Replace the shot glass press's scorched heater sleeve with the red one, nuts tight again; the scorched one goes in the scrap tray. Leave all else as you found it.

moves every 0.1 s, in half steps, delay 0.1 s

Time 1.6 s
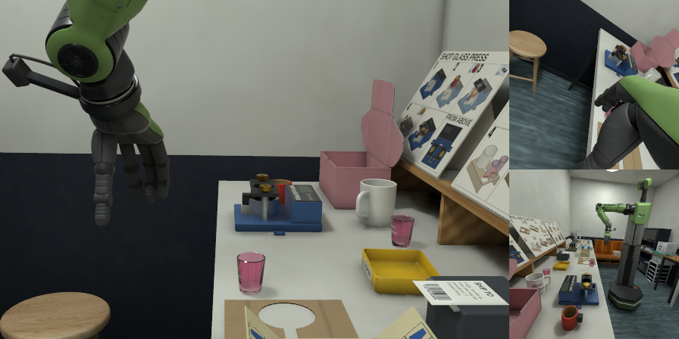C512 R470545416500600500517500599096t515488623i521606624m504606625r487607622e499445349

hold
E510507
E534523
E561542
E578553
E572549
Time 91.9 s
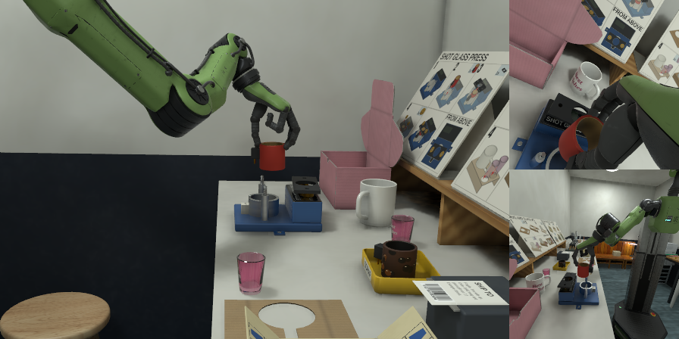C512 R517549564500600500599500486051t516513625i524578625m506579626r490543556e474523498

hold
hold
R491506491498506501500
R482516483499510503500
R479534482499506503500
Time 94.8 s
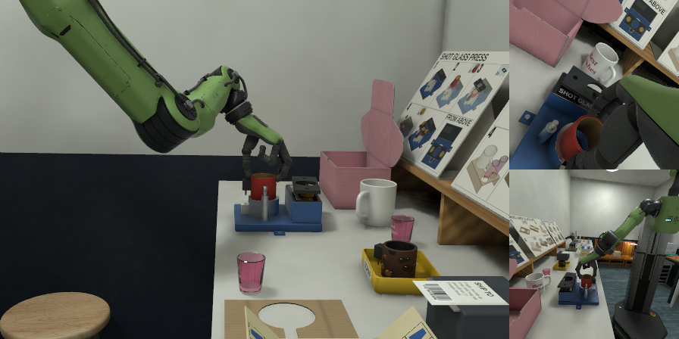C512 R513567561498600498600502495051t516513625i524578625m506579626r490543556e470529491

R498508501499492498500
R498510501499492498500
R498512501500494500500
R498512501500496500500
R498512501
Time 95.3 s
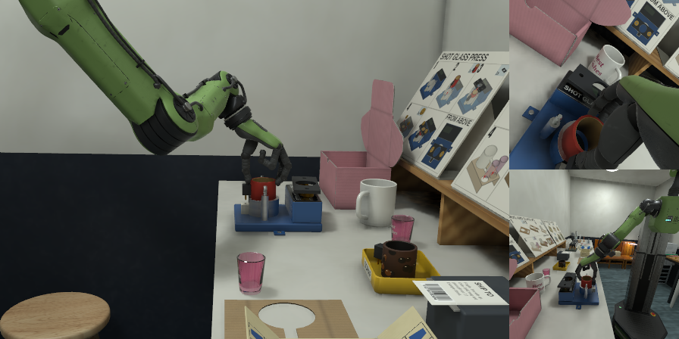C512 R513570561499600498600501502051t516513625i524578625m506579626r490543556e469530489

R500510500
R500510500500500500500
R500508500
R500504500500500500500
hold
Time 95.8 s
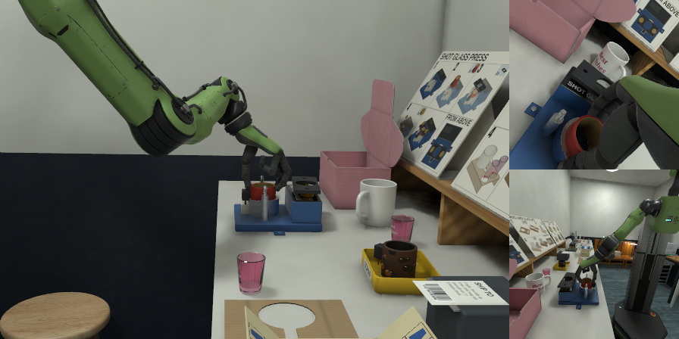C512 R513572561499600498600501502051t516513625i524578625m506579626r490543556e469530489

hold
R498504501
R500508500
R500512500501500502500
R500510500
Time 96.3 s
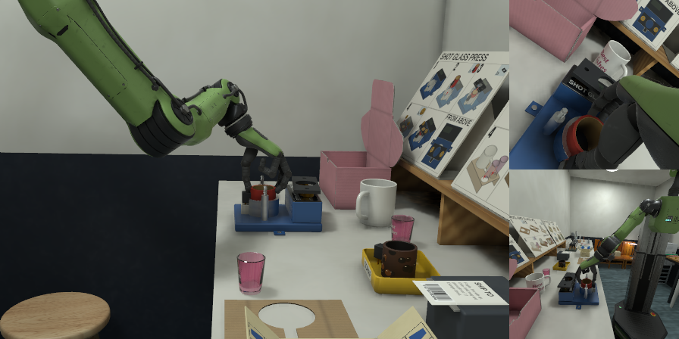C512 R513574561498600498600502503051t516513625i524578625m506579626r490543556e469530489

hold
Rt503523496
hold
hold
R500500500
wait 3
Rt502514498i499493499m500493498
Rt500502500i500499500m500499500
Rt500499500i500501500m500501500
Rt500498500i500503500m500503500
Rt500497500i500504500m500503500
Rt500494500i500507500m500506500r500499501
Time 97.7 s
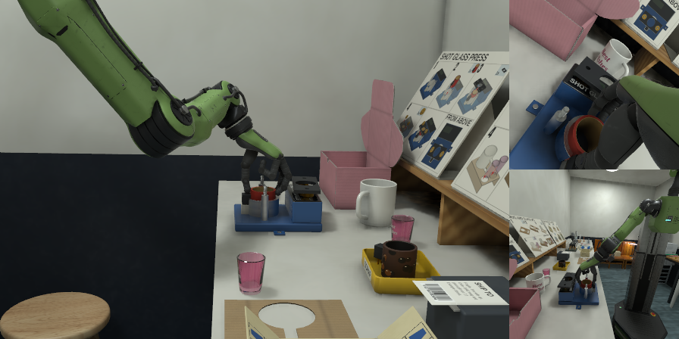C512 R513574561498600498600502503055t515511624i524580625m506581626r490543556e468531489

Rt500489500i500510500m500509500r500498505
R500500500t500489500r500497507
Rt500495500i499504500r500498507
Rt500501500r500499505
R500494500500502500500r500500503
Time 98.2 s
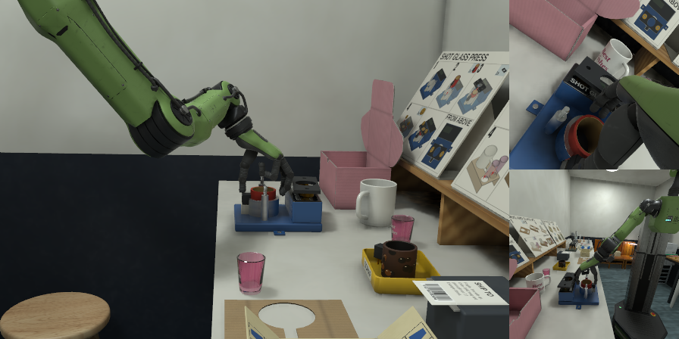C512 R513574561498600498600502503076t515500625i524591625m506591626r490540563e468531489

R499478498502506499500
R502460499501508497500r500500501
R504446500501512497500
R519444501501516497500
R548462504501520497500
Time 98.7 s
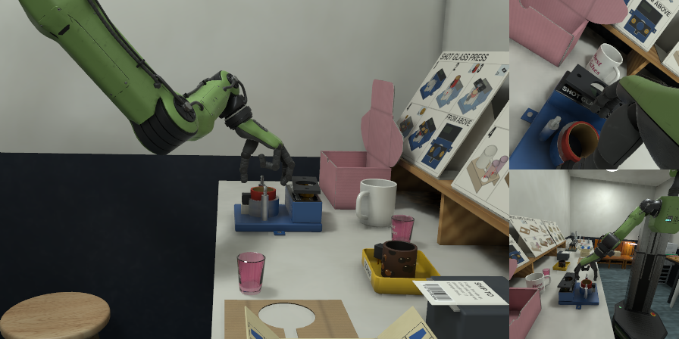C512 R514565561500600500600500495074t515502625i524591625m506591626r490540566e471528491

R573482504499520498500
R580496505500516500500
R574500503500510500500
R559500500502506499500
R538498500502504499500
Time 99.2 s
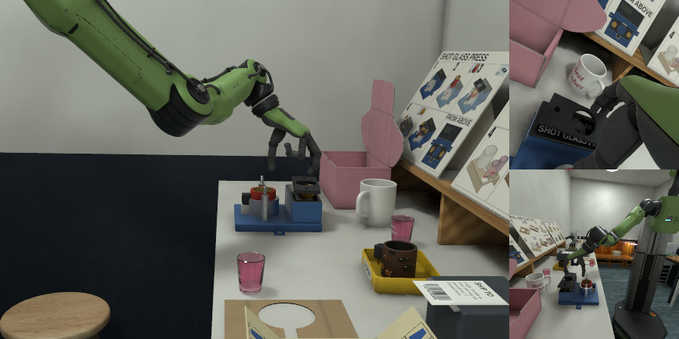C512 R530562562500600499598500481074t515502625i524591625m506591626r490540566e475522499

R518498500
hold
hold
hold
hold
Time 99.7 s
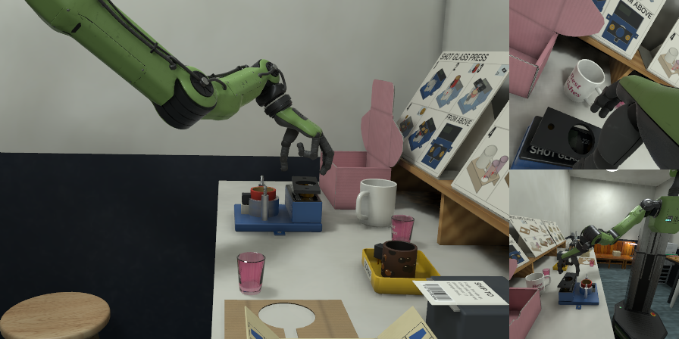C512 R536562562500600500598500479074t515502625i524591625m506591626r490540566e477520501

R504512500500498500500t500499500i500502500m500502500
R509524500
R508528498500496500500
R504526500500494500500
R502524499500494500500
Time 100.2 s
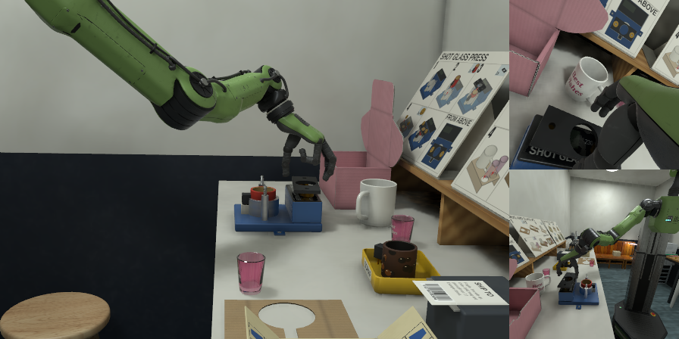C512 R537566562500600500598500481076t515501625i524592625m506592626r490540566e476520501

R500520500500494500500
hold
R498504501
hold
hold
Rt500503500i500496500m500496500
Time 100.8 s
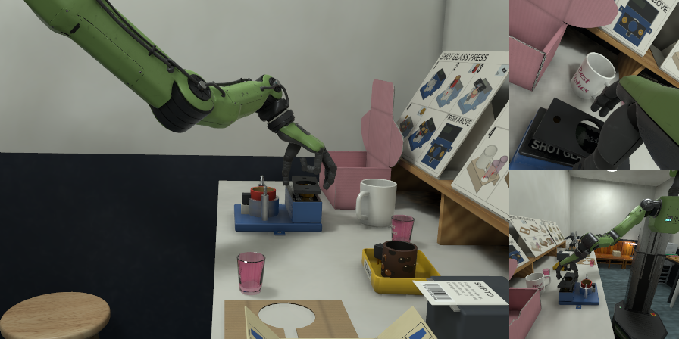C512 R537570562500600500599500485076t515501625i524592625m506593626r490540566e475521500

Rt500511500i500488500m500488500
hold
Rt500510500i500489500m500488500
Rt500502500i500495500m500495500
Rt500502500i500499500m500498499
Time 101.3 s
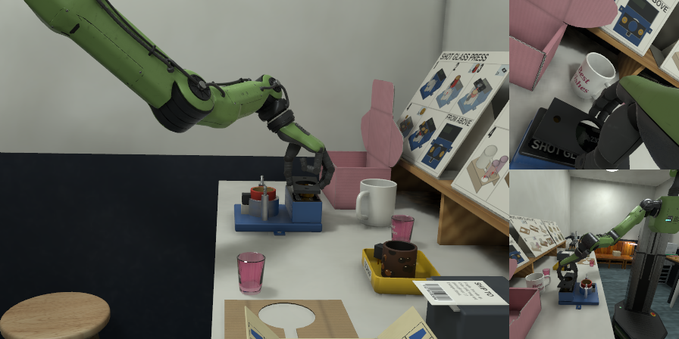C512 R537570562500600500599500485056t515510625i524580626m506581626r490540566e475521500

Rt500511499i500497499m500495498r500500498
Rt501521498i499493499m500492498r500500497
R500496500t501522497i499491499m500490498
R500482500500504500500t501523497i499489499m499487498r500500497
R496466500500508500500i499488499r500500497
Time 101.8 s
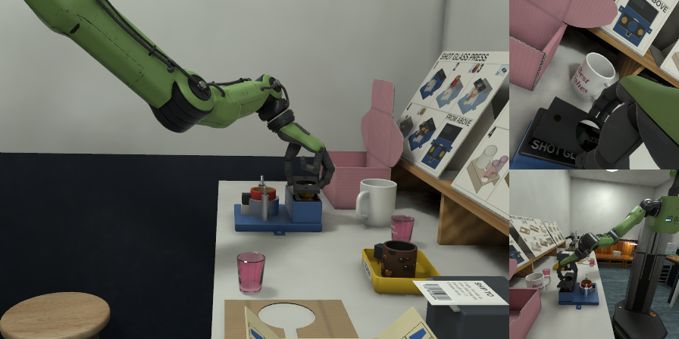C512 R537570562500600500599500485053t516512625i523579625m507581625r490540563e475521500

R477464499499504498500
R455472497499498498500r500500497
R436486495499492498500
R425496495499486498500t500523496m500488497r500501497
R426502497498484501500
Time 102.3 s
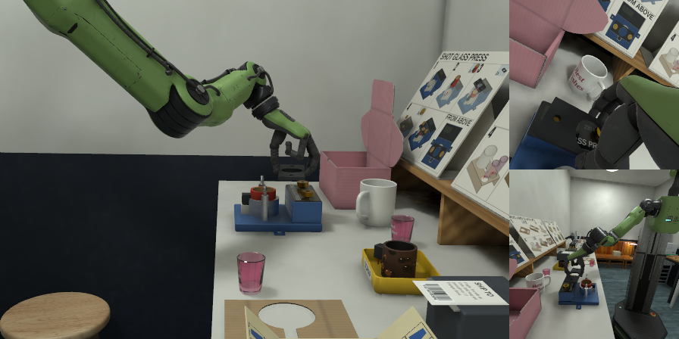C512 R527563561502600500599498486053t516511625i523579626m506580626r490540559e475523496

R435504496499488503500
R452508499502492504500r500501499
R466510500
R483508502
R494504501499500503500r500501499
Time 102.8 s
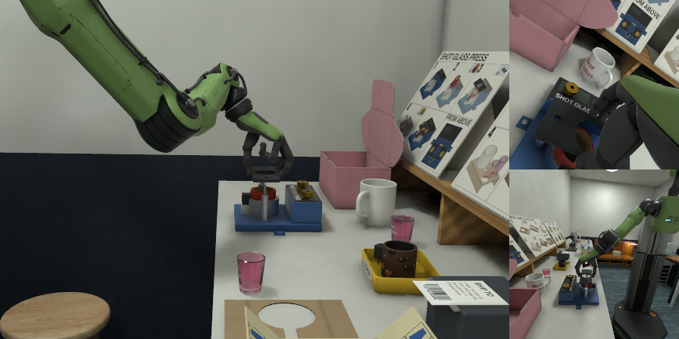C512 R513564560501600500600499494053t515511624i523578626m506580626r490542557e471528490

hold
hold
hold
R500500500502498499500
R500502500502496499500
R500504500
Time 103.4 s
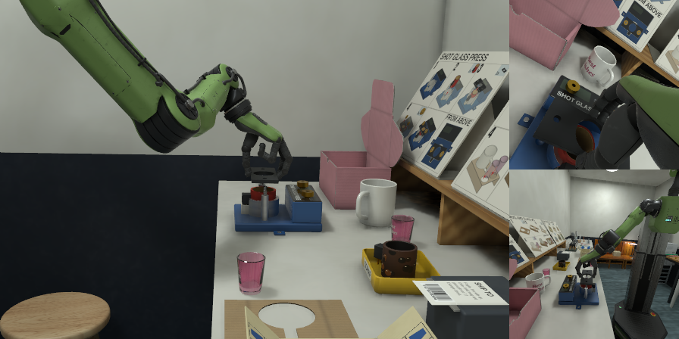C512 R513565560500600500600500495053t515511624i523578626m506580626r490543556e471529489

R500504500500498500500
R500506500
R500508500
R500510500
R500510500
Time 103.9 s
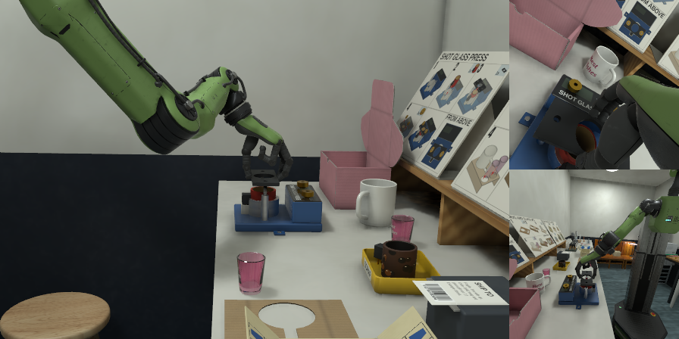C512 R513567560500600500600500496053t515511624i523578626m506580626r490543556e470529489

R500510500501500502500
R498508501
R498508501
R500508500
R500510500
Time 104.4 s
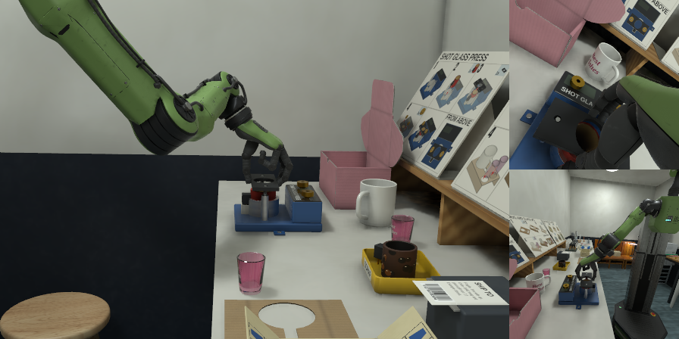C512 R513570560499600501600501496053t515511624i523578626m506580626r490543556e470530489

R500510500
R499510498
R497508499501500502500
R498506501
hold
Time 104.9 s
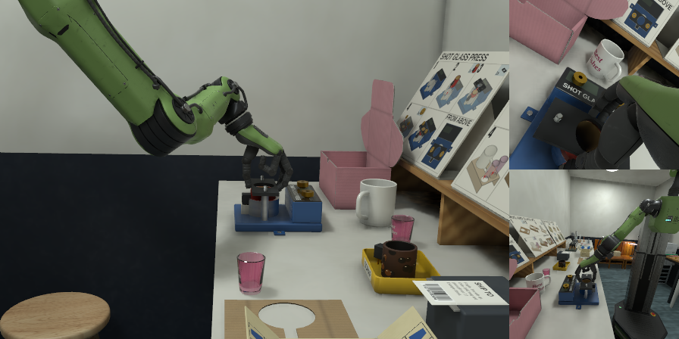C512 R513572560499600501600501496053t515511624i523578626m506580625r490543556e469530489

hold
R500500500500500500500t500517498i500492499m500491498
Rt500506500i500497500m500497500
Rt500499500i500501500m500501500
Rt500498500i500502500m500502500
Rt500497500i500504500m500503500
Rt500496500i500504500m500504500
Rt500495500i500508500m500506500r500498504
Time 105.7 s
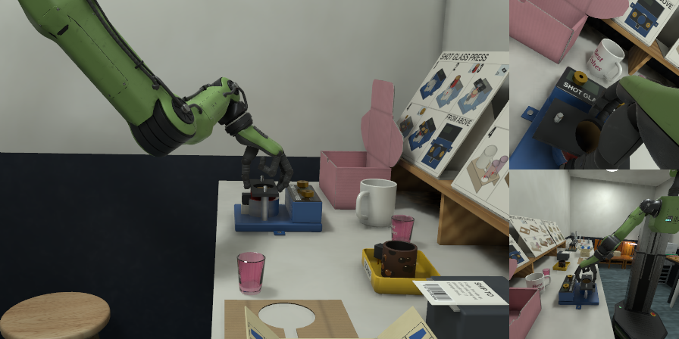C512 R513572560499600501600501496061t515507625i523582626m506584626r490543556e469530489

Rt500497500r500497506
Rt500499500r500497507
Rt500501500r500499506
R500496500
R500482500500502500500r500501503
